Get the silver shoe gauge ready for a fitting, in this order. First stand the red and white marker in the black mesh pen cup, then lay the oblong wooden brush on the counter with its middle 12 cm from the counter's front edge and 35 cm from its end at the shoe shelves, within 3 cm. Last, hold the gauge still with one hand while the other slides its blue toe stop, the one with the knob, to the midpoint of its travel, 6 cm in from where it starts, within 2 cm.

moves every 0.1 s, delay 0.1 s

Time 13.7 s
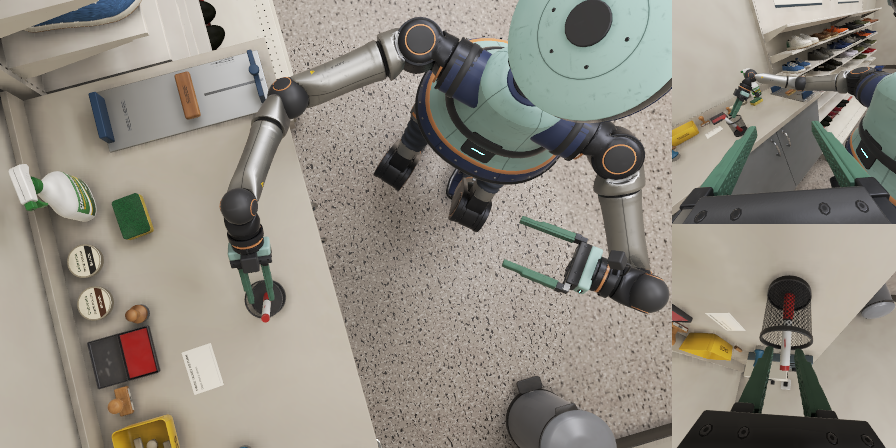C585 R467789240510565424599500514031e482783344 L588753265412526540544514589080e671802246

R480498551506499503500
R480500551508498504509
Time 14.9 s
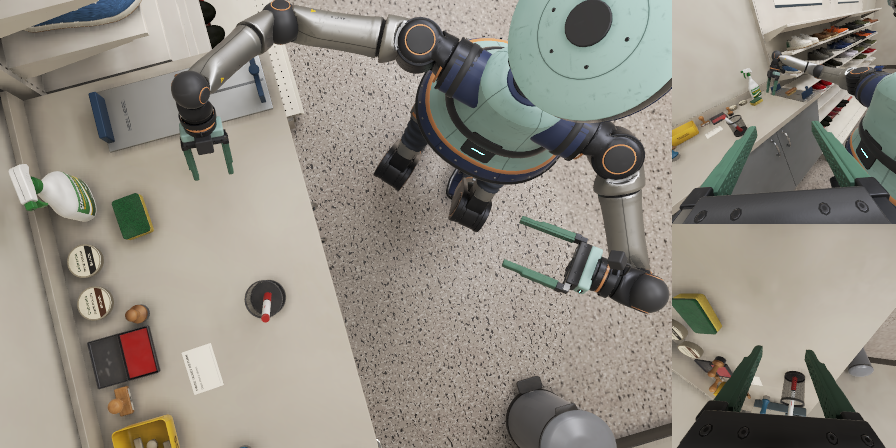C585 R440793308500587451597512521062e478778383 L588753265412525540544514589080e671802246

R477508552509499504500
R478508551509499504500
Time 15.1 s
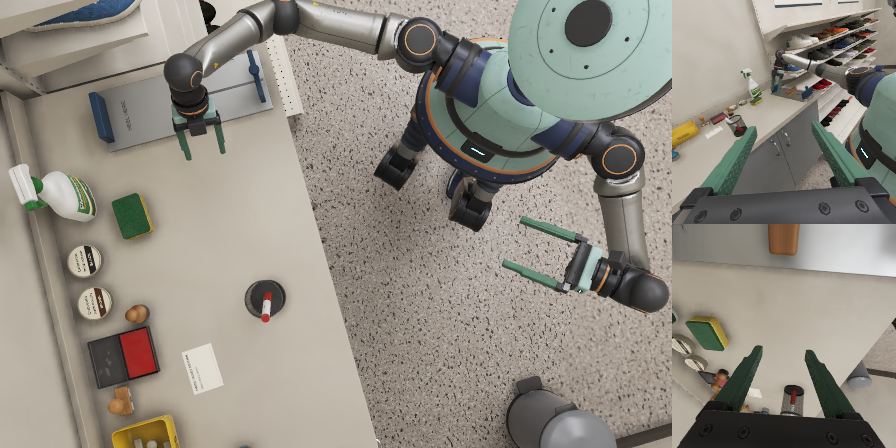C585 R435794319497590457597514522062e479777388 L588753265412525540544514589080e671802246

R478510552509499504500
R479511550508499504500
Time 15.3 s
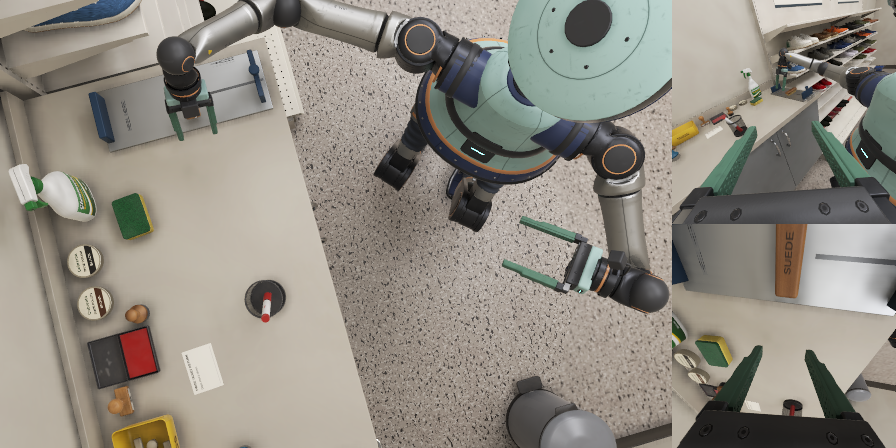C585 R430796331495593463596515524062e480776392 L588753265412526540544514589080e671802246

R480513548507499504500
R481515544506499503500
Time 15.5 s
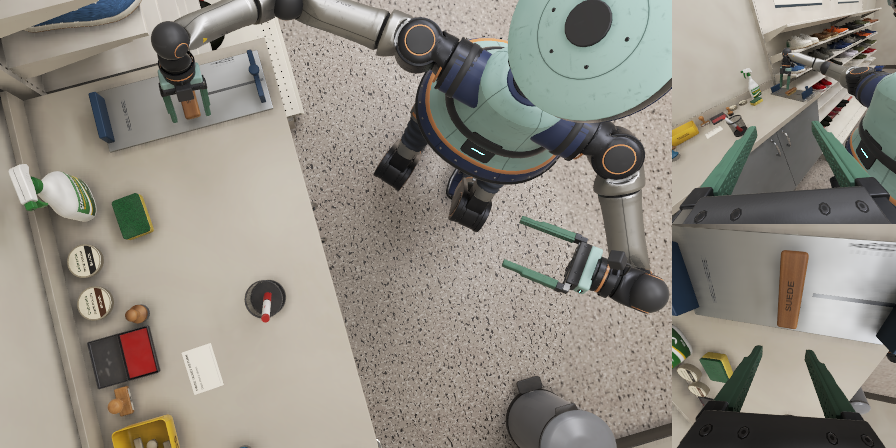C585 R426799342492594468595516526062e482776395 L588753265412526540544514589080e671802246

R486516531
R492515519
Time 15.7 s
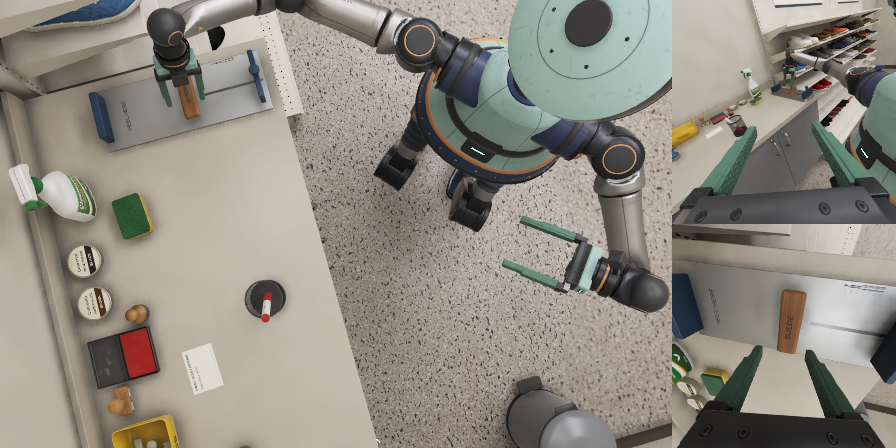C585 R422802350491595471595517527062e483776399 L588753265412526540544514589080e671802246

R497509509
hold
